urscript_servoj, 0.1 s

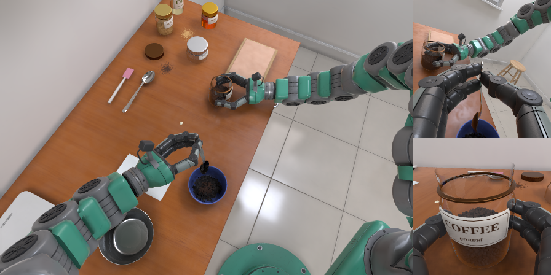R joints 9 21 29 23 66 21 -71, 726 -274 43, 72 67 -16, 68 -73 0, 68, tips 0 -46 146, 12 38 146, -12 39 147. L joints -7 15 19 24 47 25 -28, 587 -34 210, -5 -98 -18, -93 -2 36, 0, tips 0 5 145, 12 -8 146, -12 -8 145. Camera 415 132 774, 27 -32 -91, -68 -73 6
servoj([0.1492, 0.3728, 0.4997, 0.4083, 1.1572, 0.3736, -1.2474]) # right
rq_move(118) # right
set_thumb([0.000, -0.046, 0.146]) # right
set_index([0.012, 0.038, 0.146]) # right
set_middle([-0.012, 0.039, 0.147]) # right
servoj([-0.1162, 0.2625, 0.3389, 0.4252, 0.8276, 0.4363, -0.4964]) # left
rq_move(255) # left
set_thumb([0.000, 0.005, 0.145]) # left
set_index([0.012, -0.008, 0.146]) # left
set_middle([-0.012, -0.008, 0.145]) # left

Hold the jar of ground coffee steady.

rq_move(148) # right
set_thumb([0.000, -0.032, 0.145]) # right
set_index([0.012, 0.027, 0.145]) # right
set_middle([-0.012, 0.027, 0.145]) # right
servoj([-0.1989, 0.2496, 0.3693, 0.4280, 0.9311, 0.3896, -0.4036]) # left
set_thumb([0.000, -0.022, 0.128]) # left
set_index([0.012, 0.016, 0.131]) # left
set_middle([-0.012, 0.016, 0.131]) # left
